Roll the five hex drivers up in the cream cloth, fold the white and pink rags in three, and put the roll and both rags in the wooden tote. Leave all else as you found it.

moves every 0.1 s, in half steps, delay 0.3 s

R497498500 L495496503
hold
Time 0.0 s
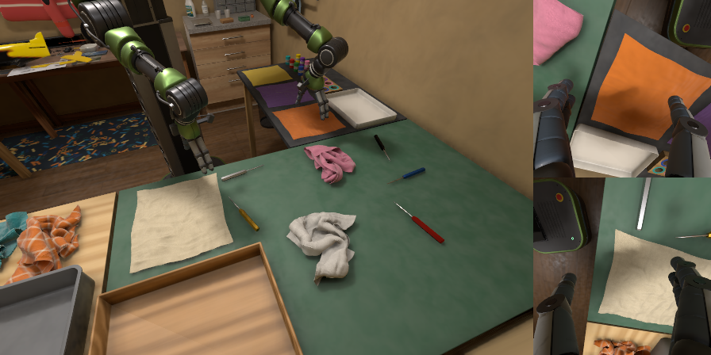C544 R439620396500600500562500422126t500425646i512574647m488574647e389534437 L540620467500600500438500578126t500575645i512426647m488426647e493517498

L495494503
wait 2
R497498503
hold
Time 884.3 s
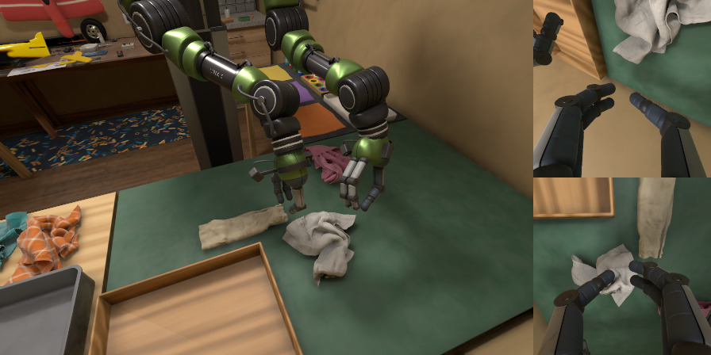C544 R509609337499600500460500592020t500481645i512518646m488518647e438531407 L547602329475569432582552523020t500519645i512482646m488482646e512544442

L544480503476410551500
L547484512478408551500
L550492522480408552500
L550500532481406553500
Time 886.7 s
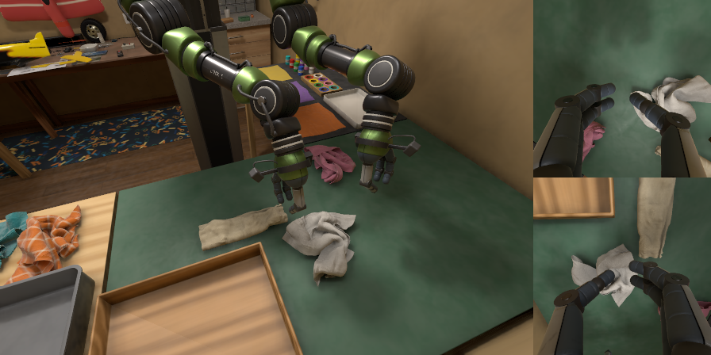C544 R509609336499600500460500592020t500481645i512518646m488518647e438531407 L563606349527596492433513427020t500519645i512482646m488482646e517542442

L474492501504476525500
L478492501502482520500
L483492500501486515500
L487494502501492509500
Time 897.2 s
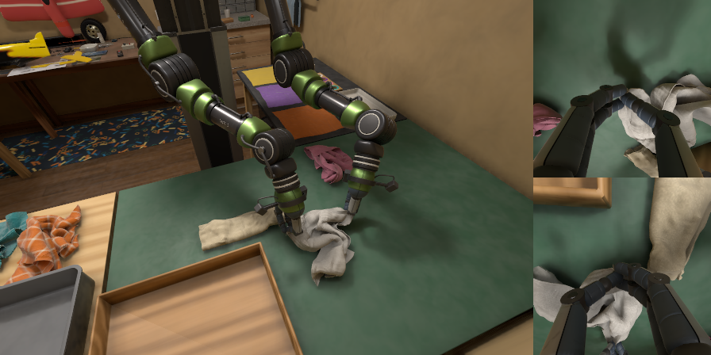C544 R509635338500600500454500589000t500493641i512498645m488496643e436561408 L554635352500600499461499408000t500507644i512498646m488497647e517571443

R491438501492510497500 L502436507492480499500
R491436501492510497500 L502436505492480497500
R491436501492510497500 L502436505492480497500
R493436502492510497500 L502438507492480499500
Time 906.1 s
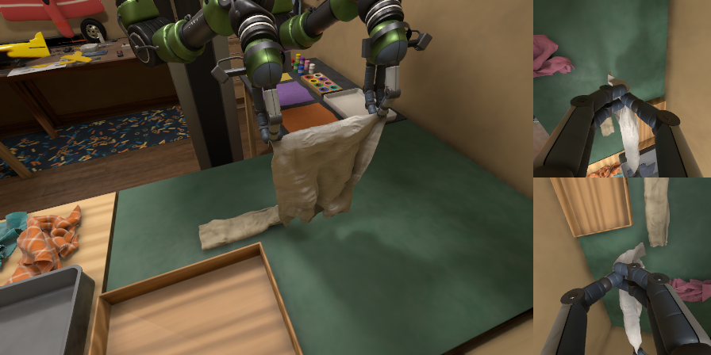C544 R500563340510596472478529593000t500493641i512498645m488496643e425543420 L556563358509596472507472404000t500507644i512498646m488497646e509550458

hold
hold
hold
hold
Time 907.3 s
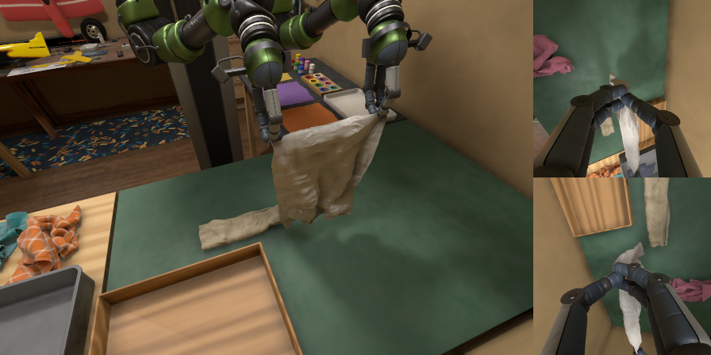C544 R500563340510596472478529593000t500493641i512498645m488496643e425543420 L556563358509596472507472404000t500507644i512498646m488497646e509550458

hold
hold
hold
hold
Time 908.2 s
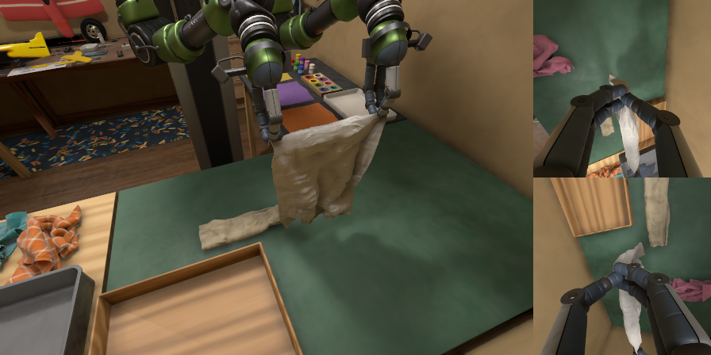C544 R500563340510596472478529593000t500493641i512498645m488496643e425543420 L556563358509596472507472404000t500507644i512498646m488497646e509550458

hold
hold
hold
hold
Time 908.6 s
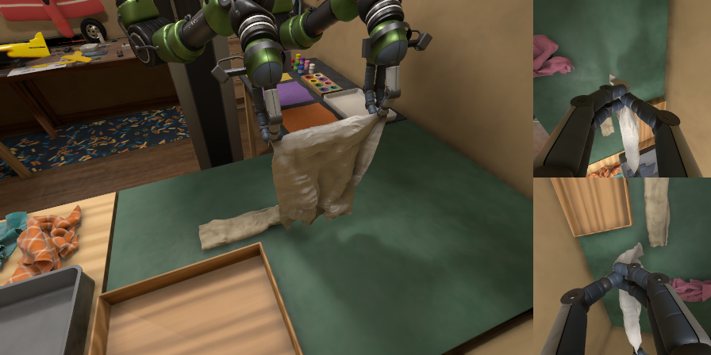C544 R500563340510596472478529593000t500493641i512498645m488496643e425543420 L556563358509596472507472404000t500507644i512498646m488497646e509550458

B500491500
B500476500
L492496499499500497500 B500462500
B500458500
B500463500
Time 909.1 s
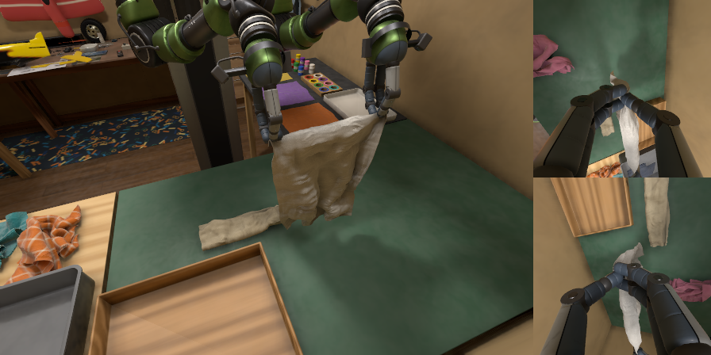C544 R500563340509596472478529593000t500493641i512498645m488496643e424543420 L555563358509596472507472404000t500507644i512498646m488497646e508550458

B500476500
hold
R522500510
hold
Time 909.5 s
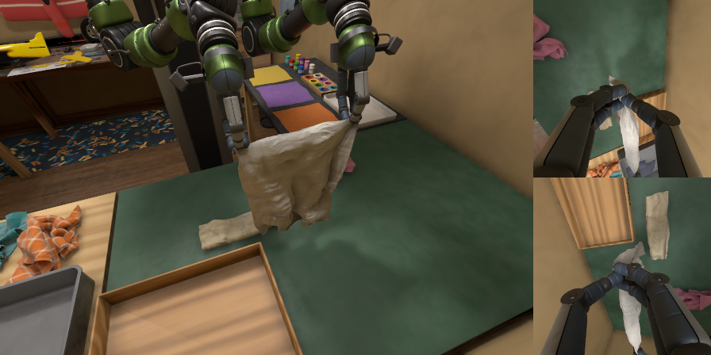C544 R482563333510596472478529593000t500493641i512498645m488496643e409544415 L538562352510595472507471404000t500507644i512498646m488497646e492550453

hold
hold
hold
hold
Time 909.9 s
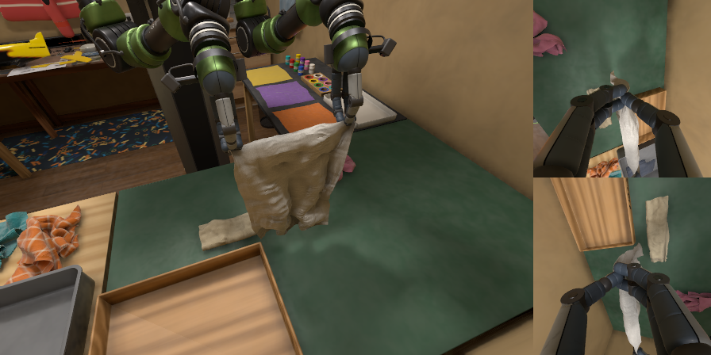C544 R483563334509596472478529593000t500493641i512498645m488496643e408543414 L539563352509595472507471405000t500507644i512498646m488497646e491550452

hold
hold
hold
L503500503
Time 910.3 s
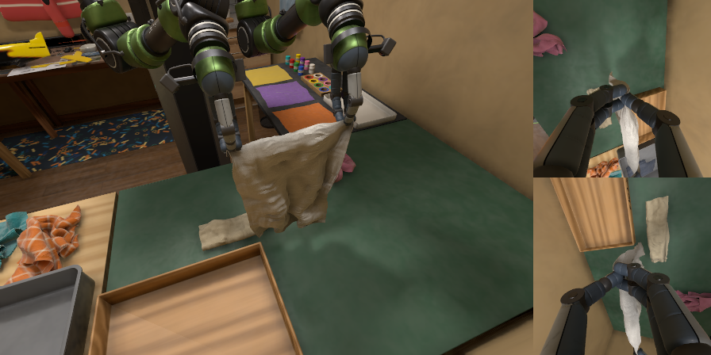C544 R481563333510596472478529593000t500493641i512498645m488496643e407544414 L537562352510595472507471404000t500507644i512498646m488497646e490550452

hold
hold
hold
hold
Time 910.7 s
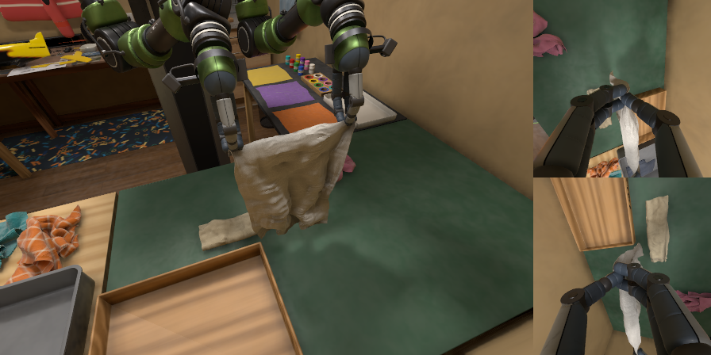C544 R482563334510596472478529593000t500493641i512498645m488496643e407543414 L538563352509595472507471405000t500507644i512498646m488497646e490550452

hold
hold
hold
hold
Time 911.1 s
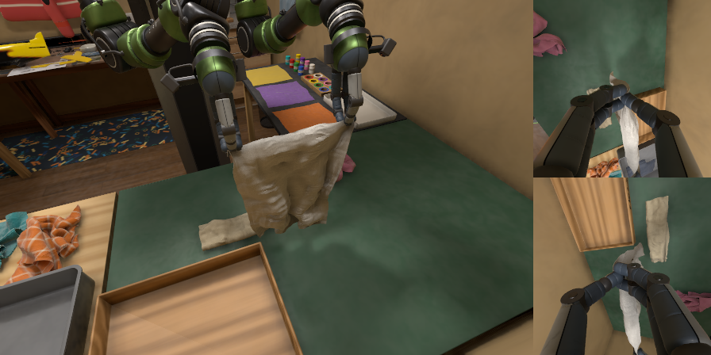C544 R482563333510596472478529593000t500493641i512498645m488496643e407543414 L537563352510595472507471405000t500507644i512498646m488497646e490550452

hold
hold
B497500500
B487500500
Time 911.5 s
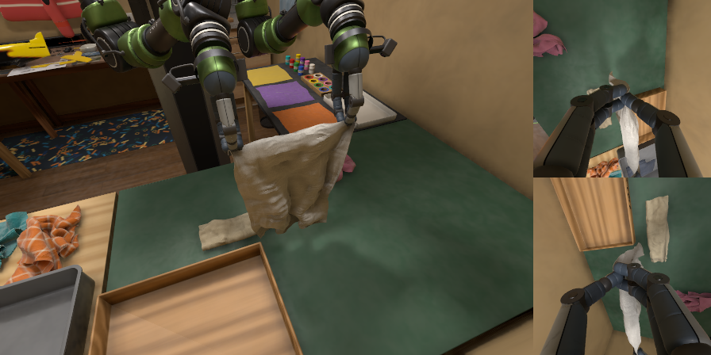C544 R482563333510596472478529593000t500493641i512498645m488496643e407543414 L538563352509595472507471405000t500507644i512498646m488497646e490550452

B471500500
B457500501
B450500501
B453500501
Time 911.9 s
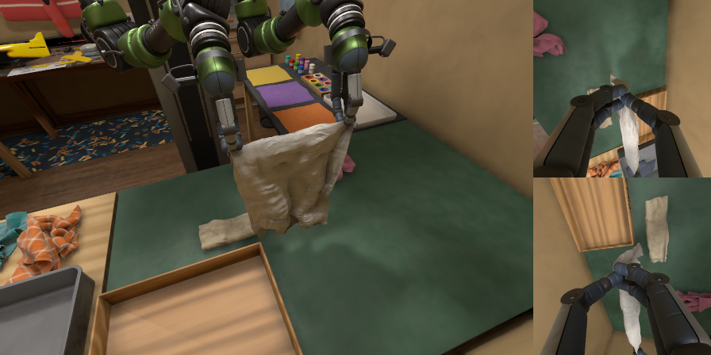C544 R482563334510596473478529593000t500493641i512498645m488496643e406543416 L537563353509596472507471404000t500507644i512498646m488497646e490550454

B463500500
B480500500
hold
hold
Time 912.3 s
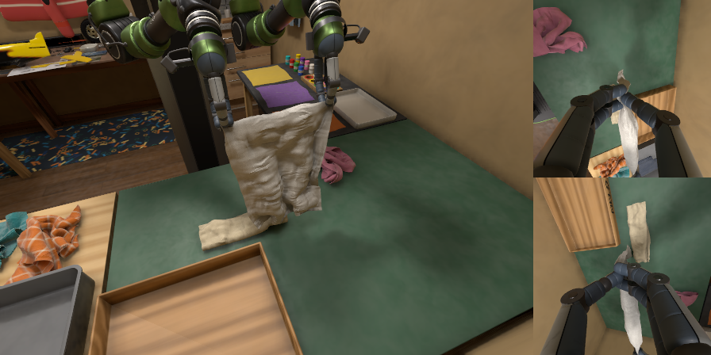C544 R475562355510595472478530593000t500493641i512498645m488496643e400544435 L530562374510595471507471405000t500507644i512498646m488497646e483550473

hold
hold
hold
hold
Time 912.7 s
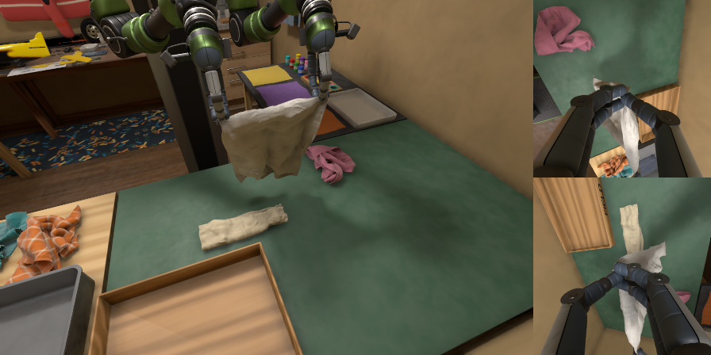C544 R474563358510596472478529593000t500493641i512498645m488496643e399543439 L529563377510595472507471405000t500507644i512498646m488497646e482550477

hold
hold
hold
hold
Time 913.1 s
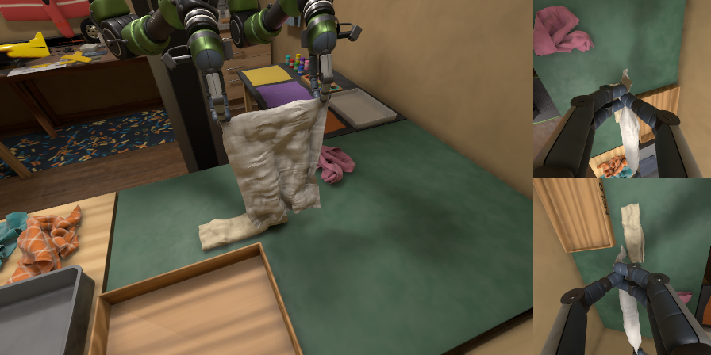C544 R474562359510595472478530593000t500493641i512498645m488496643e399544439 L529562377510595472507471405000t500507644i512498646m488497646e482550477

hold
hold
hold
hold
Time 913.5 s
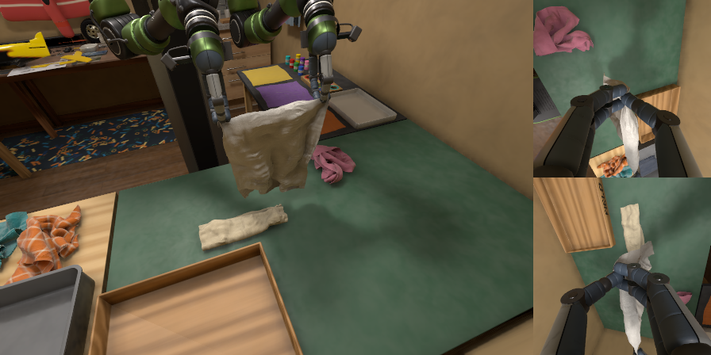C544 R474563358510596472478529593000t500493641i512498645m488496643e399543439 L530563376510596472507471404000t500507644i512498646m488497646e482550477

hold
R499502497 L499502497
R499514497e501512496 L498512499e501512496
R497530501e501530498 L497528501e501530496
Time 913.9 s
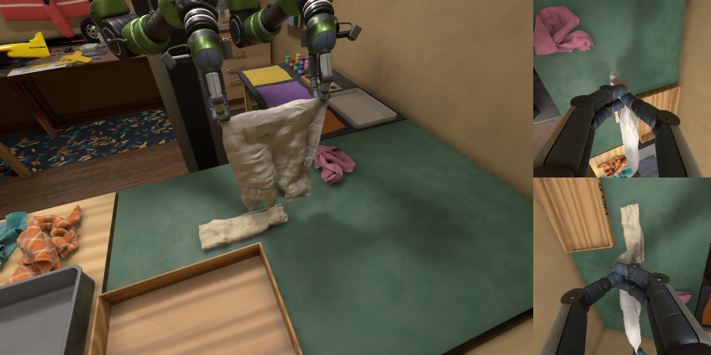C544 R474563359510596472478529593000t500493641i512498645m488496643e399544439 L529563377510595472507471405000t500507644i512498646m488497646e482550477

R497544503e501546498 L497544503e501546498
R497550503e501552498 L497550503e501552496
R497542501e501546496 L497544501e501546496
R497528501e501530496 Le501530496
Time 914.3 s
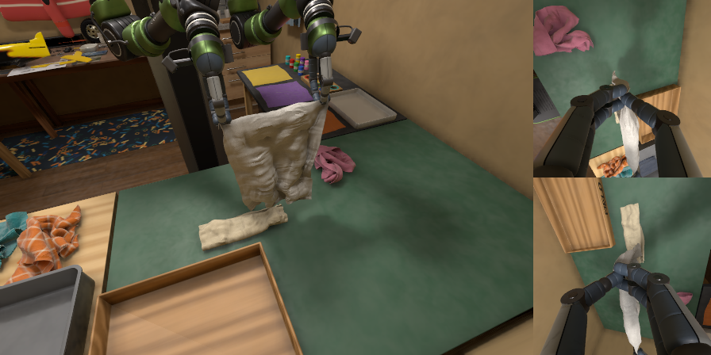C544 R474565358510596472478529593000t500493641i512498645m488496643e399545439 L529565377510595472507471405000t500507644i512498646m488497646e482552477

hold
hold
hold
hold
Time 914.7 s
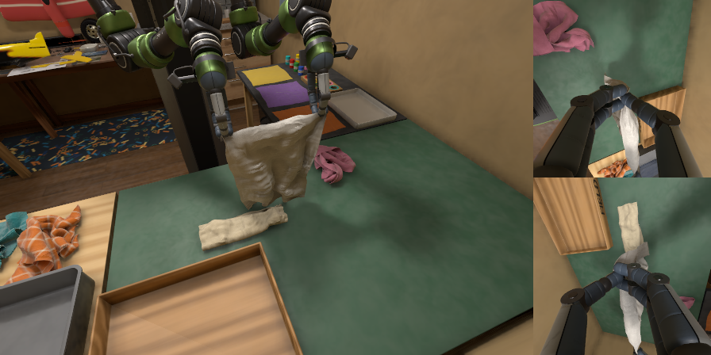C544 R474572358510596472478529593000t500493641i512498645m488496643e399553439 L529572377510595472507471405000t500507644i512498646m488497646e482560477

L497500501
hold
hold
hold
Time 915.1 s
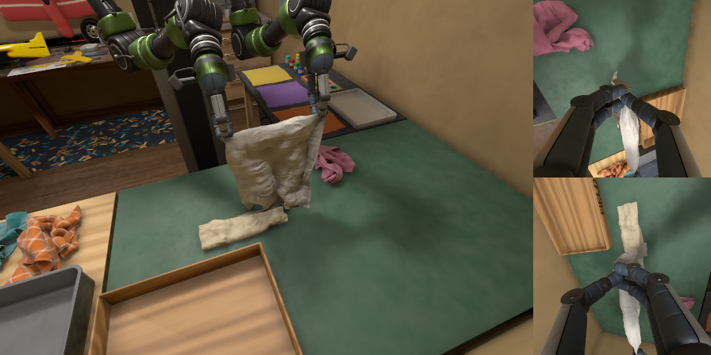C544 R474573358510596472478529593000t500493641i512498645m488496643e399553439 L529572377510595472507471405000t500507644i512498646m488497646e482560477

hold
hold
hold
hold
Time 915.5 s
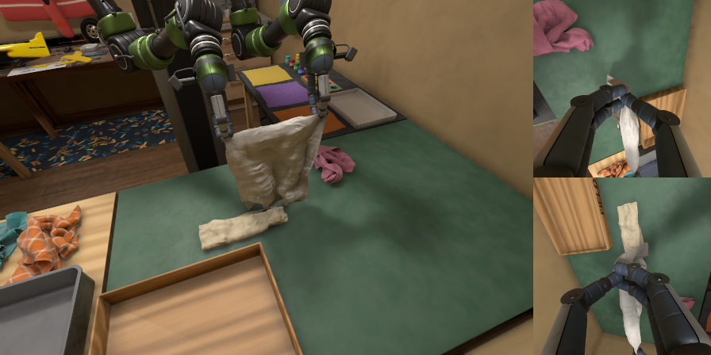C544 R474573358510596472478529593000t500493641i512498645m488496643e399553439 L529573377510595472507471405000t500507644i512498646m488497646e482560477

hold
hold
hold
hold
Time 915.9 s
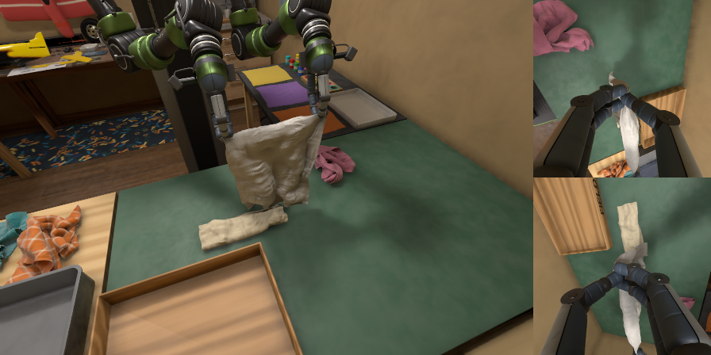C544 R474573358510596472478529593000t500493641i512498645m488496643e399553439 L529573377510595472507471405000t500507644i512498646m488497646e482560477

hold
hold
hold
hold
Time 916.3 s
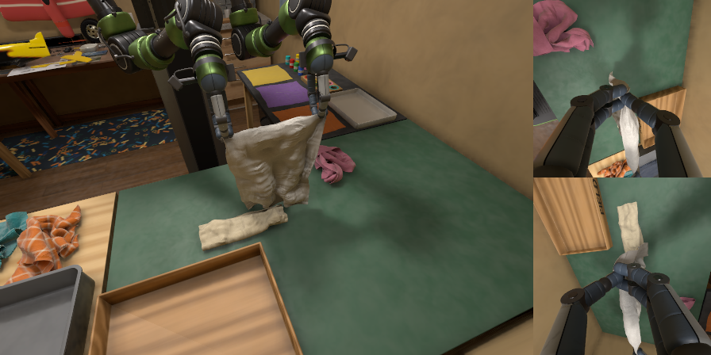C544 R474573358510596472478529593000t500493641i512498645m488496643e399553439 L529573377510595472507471405000t500507644i512498646m488497646e482560477

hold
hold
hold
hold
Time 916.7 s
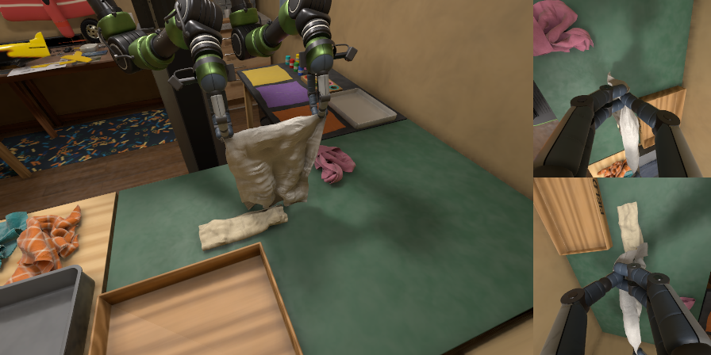C544 R474573358510596472478529593000t500493641i512498645m488496643e399553439 L529573377510595472507471405000t500507644i512498646m488497646e482560477

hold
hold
R497504501 L497504501
R496512501 L497512501
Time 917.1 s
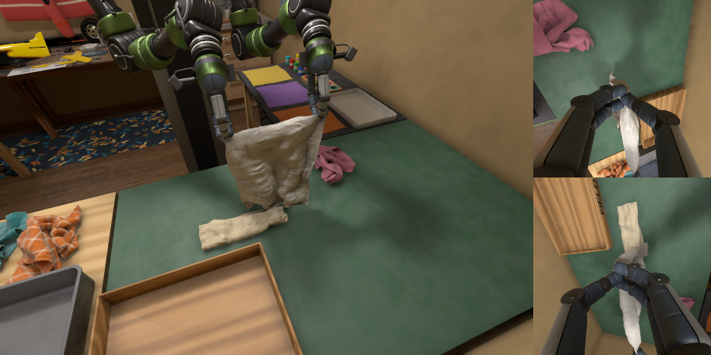C544 R474573358510596472478529593000t500493641i512498645m488496643e399553439 L529573377510595472507471405000t500507644i512498646m488497646e482560477

R496524501 L497526501500498500500
R496534501 L497534501
R496540501 L497540501500496500500
R495542502 L497542503499496502500
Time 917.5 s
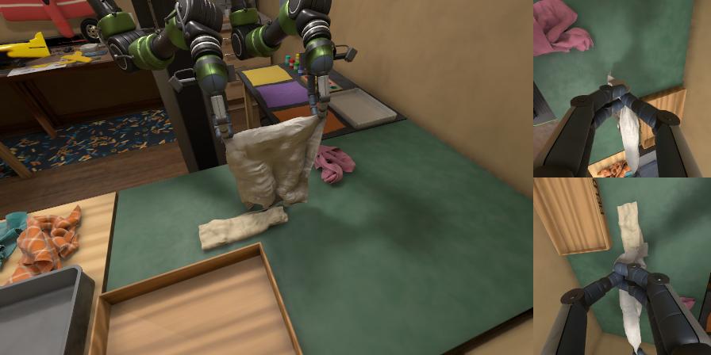C544 R474574358510596472478529593000t500493641i512498645m488496643e399553439 L529574377510595472507471405000t500507644i512498646m488497646e482560477

R494542506500500500500 L495544507501496503500
R493542513502500501500 L493542513
R491542520504500501500 L492544523504498501500
R488544528506500502500 L489544530504500501500
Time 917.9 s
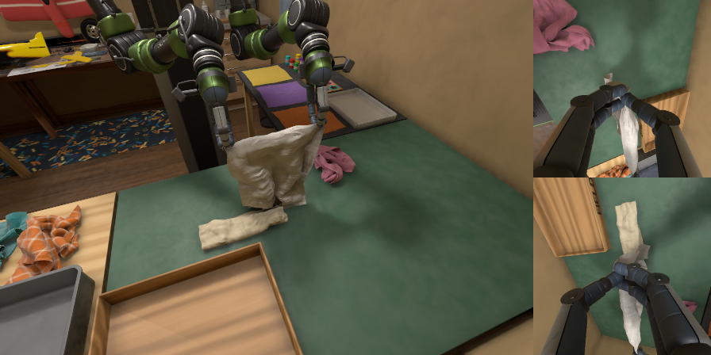C544 R474580358510596472478529593000t500493641i512498645m488496643e397554440 L529580377510596472509471405000t500507644i512498646m488497646e481561479

R485544535506500502500 L487542536506500502500
R484540539506500502500 L486538540506500502500
R483534543506500502500 L485534541506500500500
R482530545508500503500 L485530543508500501500
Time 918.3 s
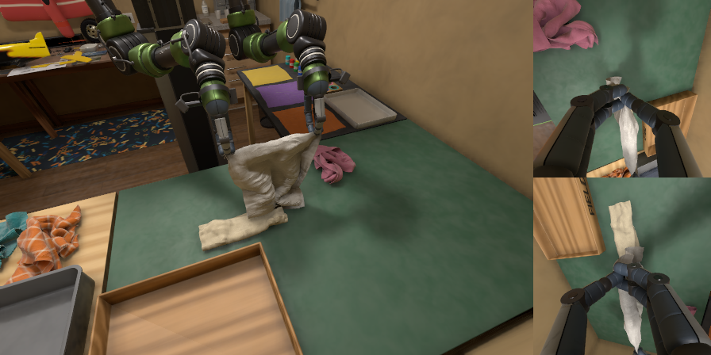C544 R473587361509596474478527594000t500493641i512498645m488496643e395556442 L528587379509596474510473404000t500507644i512498646m488497646e479562483

R484528545508500503500 L482528545508500501500
R484526545508500503500 L482526545508500503500
R484526545508500503500 L481526546508500503500
R482524545508500503500 L484524545508500503500
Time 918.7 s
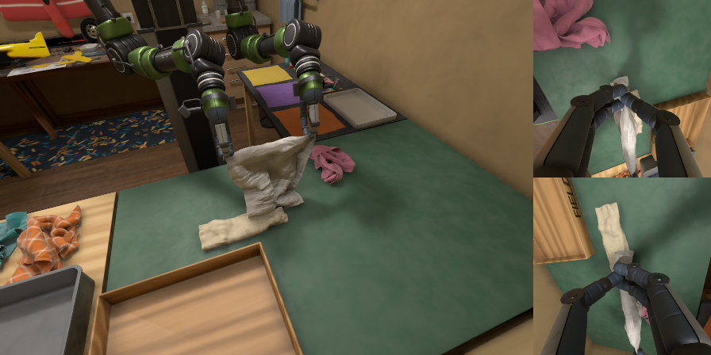C544 R470593367508597477477524594000t500493641i512498645m488496643e392558445 L526594386508597477510476403000t500507644i512498646m488497646e476563488

R484522539 L486520540
R487516529504500501500 L489516530506500502500
R491510518 L491510518
R494504511502500501500 L495504509
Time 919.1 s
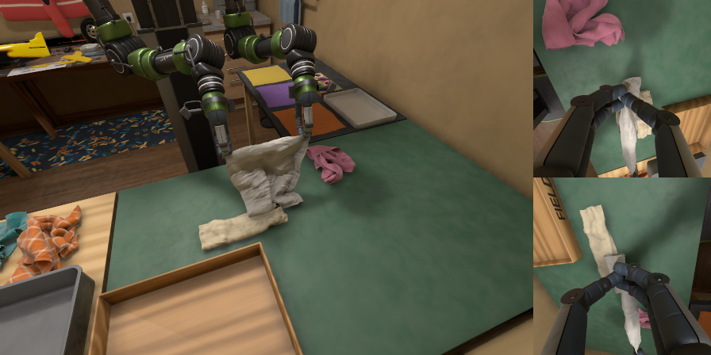C544 R468598375506598482477519595000t500493641i512498645m488496643e389559449 L524598393506598481511481402000t500507644i512498646m488497646e473564493

hold
hold
hold
R495504509502500501500 L496502511
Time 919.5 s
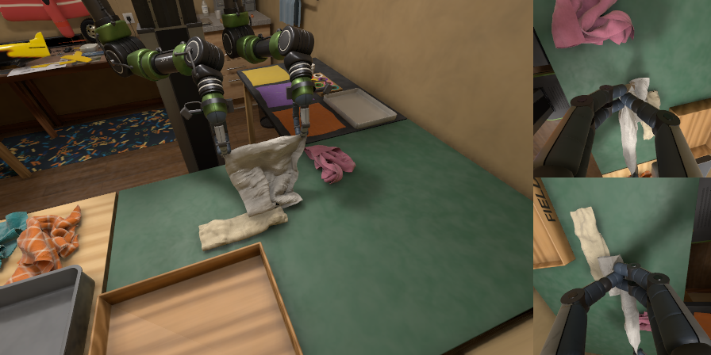C544 R467600378505598483477518596000t500493641i512498645m488496643e387560450 L522601397505599484511483402000t500507644i512498646m488497646e471564495

R491510518504500501500 L493508521502500501500
R488518534506500502500 L488518534506500502500
R484524545508500503500 L485524543508500503500
R481528553509500503500 L482528551509498503500
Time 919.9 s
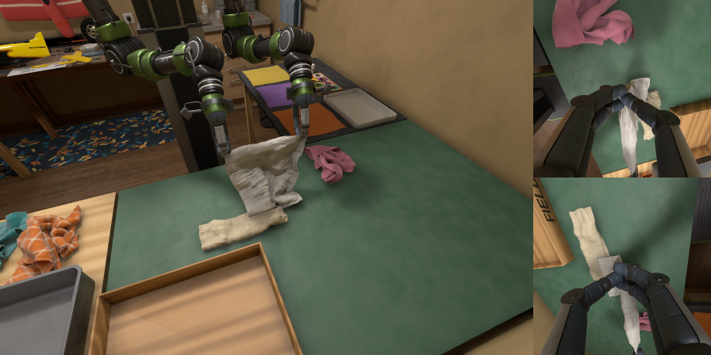C544 R466601379505599484477517596000t500493641i512498645m488496643e387560450 L522601397505599484511483402000t500507644i512498646m488497646e471564495

R479530554510500501500 L481530555510500501500
R479530554510500501500 L479530554512500502500
R479530554509500503500 L479530554512500502500
R481530553509500503500 L481530553509500503500
